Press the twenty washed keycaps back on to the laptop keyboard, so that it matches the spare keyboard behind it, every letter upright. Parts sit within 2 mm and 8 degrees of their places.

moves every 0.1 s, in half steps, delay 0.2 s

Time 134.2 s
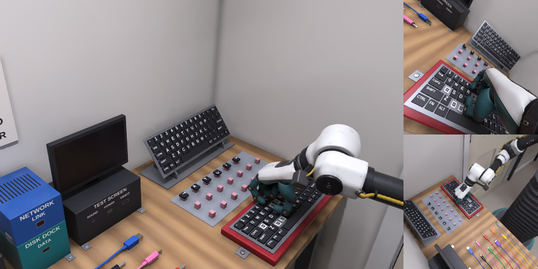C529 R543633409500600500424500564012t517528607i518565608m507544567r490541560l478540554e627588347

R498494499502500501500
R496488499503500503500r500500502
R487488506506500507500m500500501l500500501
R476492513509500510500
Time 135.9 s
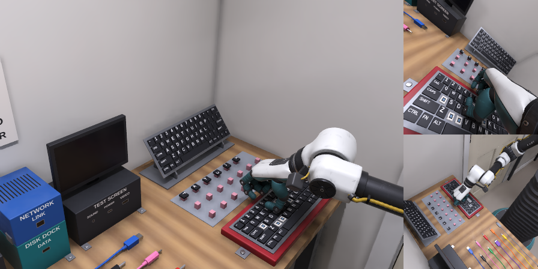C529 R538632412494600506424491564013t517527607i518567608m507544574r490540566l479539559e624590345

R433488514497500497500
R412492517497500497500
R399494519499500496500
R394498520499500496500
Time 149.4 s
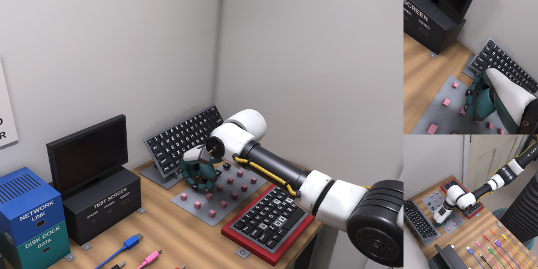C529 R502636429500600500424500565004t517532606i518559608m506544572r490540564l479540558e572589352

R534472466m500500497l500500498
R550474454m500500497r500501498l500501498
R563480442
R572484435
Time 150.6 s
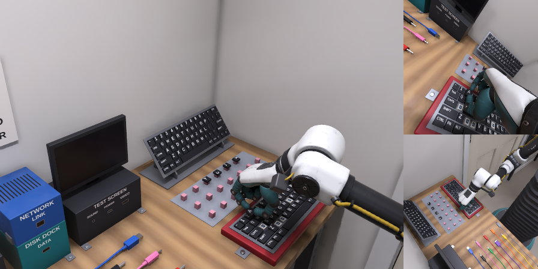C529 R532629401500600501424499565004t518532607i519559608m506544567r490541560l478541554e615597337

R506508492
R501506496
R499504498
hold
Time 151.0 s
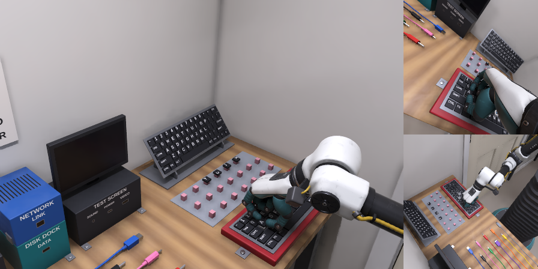C529 R537632396500600500424500565004t518532607i519559608m506544567r490541560l478541554e621596335

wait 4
R498498499
hold
R498498499
hold
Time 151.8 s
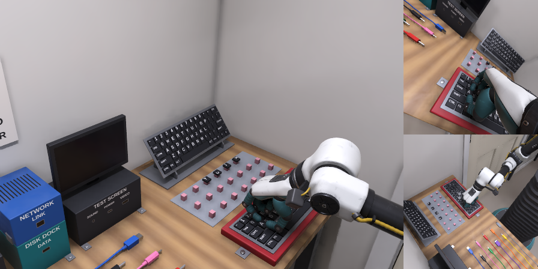C529 R537632396500600500424500565004t518532607i519559608m506544567r490541560l478541554e621596334

hold
R499500498
R502502499
hold
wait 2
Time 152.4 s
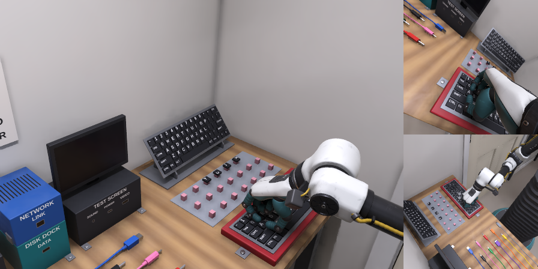C529 R537633396500600500424500565004t518532607i519559608m506544567r490541560l478541554e621596334

Rt500501499i500498499
Rt499500500i500499500
Rt500498500i500502500
Rt500495500i500505500
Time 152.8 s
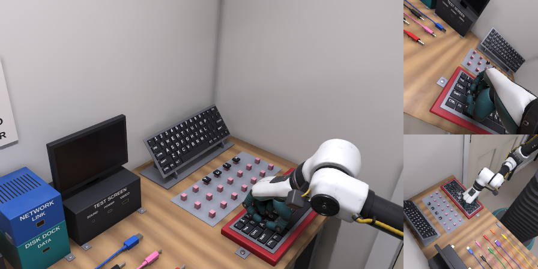C529 R538633396500600500424500565004t518532607i518559608m506544567r490541560l478541554e621596334

Rt500494500i499508500m500500502r500500502l500500501
Rt500497500i499505500m500500505r500499503l501499503
Rm500500506l501499504
Rm500500505r500499503l501499503
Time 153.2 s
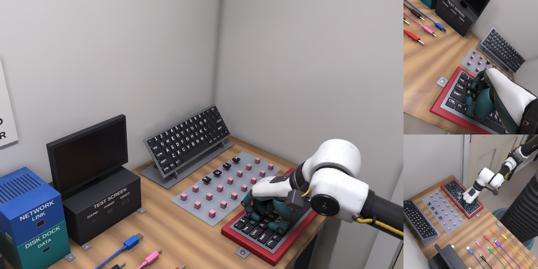C529 R538633396500600500424500565012t518527607i518565608m506544568r490541561l478540555e621596334

R498494499r500500502l500500502
R496488501503500503500r500500502l500500502
R489486505506500509500m500500501r500500502
R478490512509500510500r500500502
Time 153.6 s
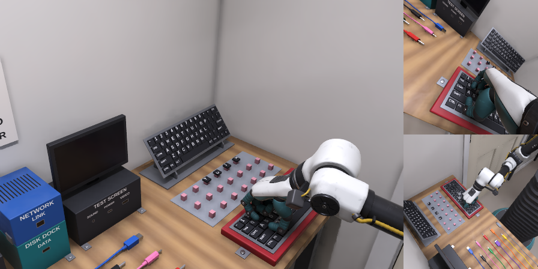C529 R538633396500600500424500565013t518527607i517566608m506543573r490540564l479539558e621596334

R475498513508500508500
R484504509
R494508502
R499508498
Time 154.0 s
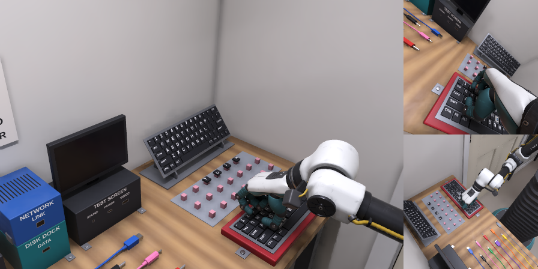C529 R534632398494600505424492564013t518527607i517566608m506543574r490540566l479539560e620596334

R499504498
R499502498
hold
hold
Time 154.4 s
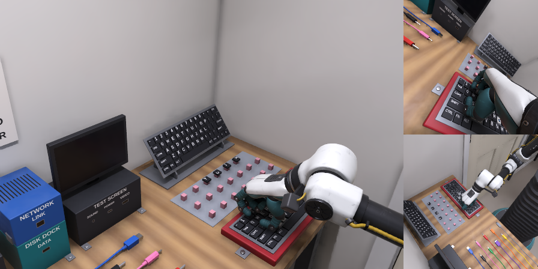C529 R534633398494600506424491564012t518528606i517566608m506543574r490540566l479539560e619597333

R499492498
R498482501
R490474511
R481474524498500499500
R472482541
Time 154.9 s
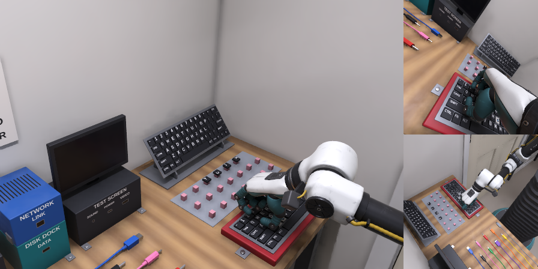C529 R534631399494600506424492564012t518527607i517566608m506543574r490540566l479539560e619597333

R460486560497500497500
R448490578
R441494588497500497500
R437500591499500496500
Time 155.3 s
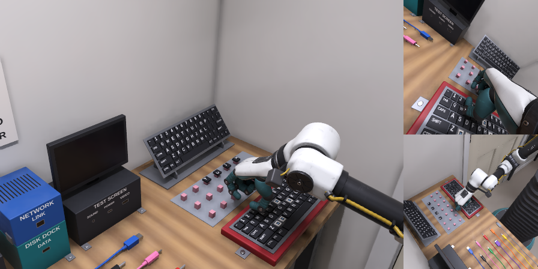C529 R527628409495600504424494565012t518527607i517566608m506543574r490540566l479539560e611596341

R437504591499500496500
R445510581499500496500
R456512568499500496500
R469516548499500498500
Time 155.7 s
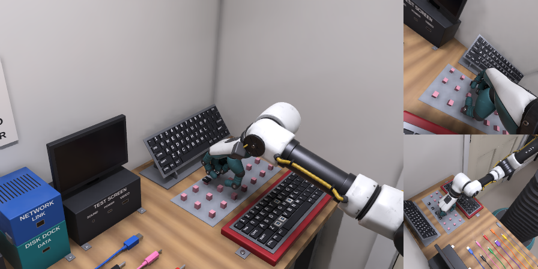C529 R515629428498600501424498565012t518527607i517566608m506543574r490540566l479539560e590593351

R479518530499500498500
R490520511
R499514502
R501510498
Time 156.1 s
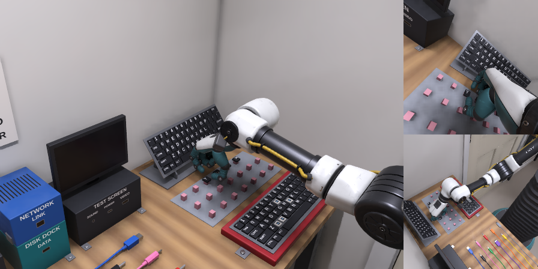C529 R509633437500600499423500564012t518527607i517566608m506543574r490540566l479539560e576586357

R501504498
hold
hold
hold
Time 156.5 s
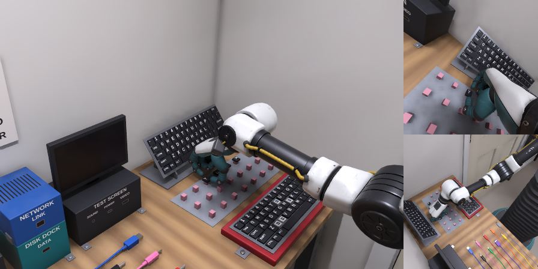C529 R509636437500600500424500564012t518527607i517566608m506543574r490540566l479539560e575586357

R501496496
R501498496t500505500i501494500
R501498496
Ri501494500
Rt500502500i500494500
Ri500494500
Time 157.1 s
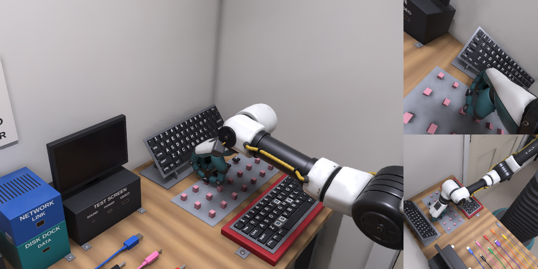C529 R509636437500600500424500564006t518531607i518561608m506543574r490540566l479539560e575586357

Rt500498499i500499499
Rt500501498i500497497m500500498r500501498l500500498
Rm500500497r500500497
R499492496t500503499i501496498m500500497r500500497l501500497
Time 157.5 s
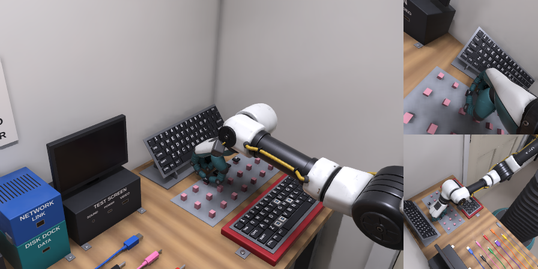C529 R509636437500600500424500564005t518531606i518558608m506543574r490540566l479539560e575586357

R499484496m500500497r500500497
R505478495m500500497r500500497l501501498
R514474490m500500497l500500498
R528472482m500500497r500501498l500500498
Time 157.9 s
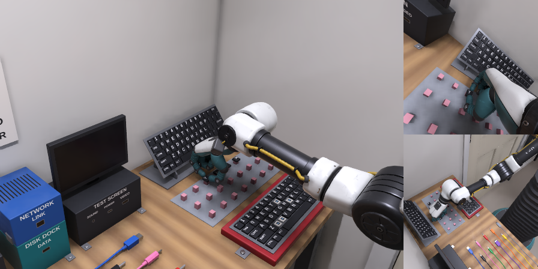C529 R509635437500600500424500564004t518532607i519559608m506543570r490540562l479540557e575586357

R545474475
R563480466
R576486461m500501499r500501499l500501499
R583492455
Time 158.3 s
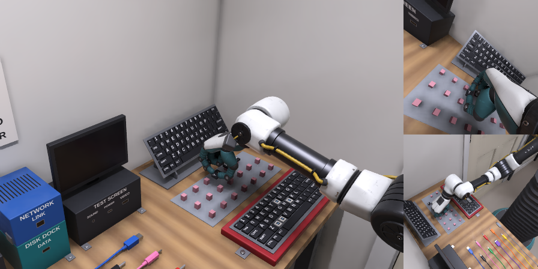C529 R516630433500600500424500565004t518532607i519559608m506543567r490541560l479540554e583588356

R585494454
R583496455
R583500455
R574504459
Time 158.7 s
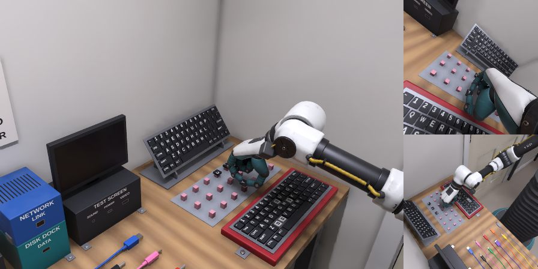C529 R530629426500600501424500565005t518532607i519559608m506544566r490542559l478541554e606590354

R559508466
R539510477
R521510486
R509508494
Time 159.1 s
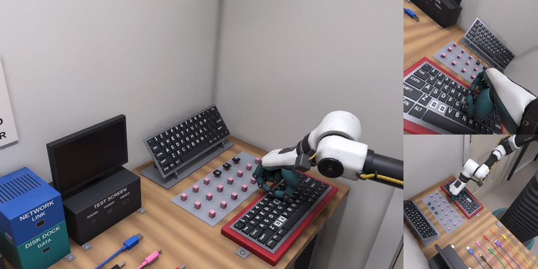C529 R546630417500600500424500564005t518532607i519559608m506544566r490542559l478541554e629582354

R501508498
R499506498
hold
hold
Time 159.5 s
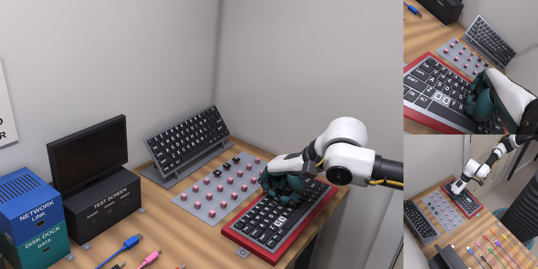C529 R548633416500600500424500564005t518532607i519559608m506544566r490542559l478541554e633580354

hold
Rt500501499i500498500
Rt500501500i500499500
Rt500498500i500502500
Rt500495500i500505499
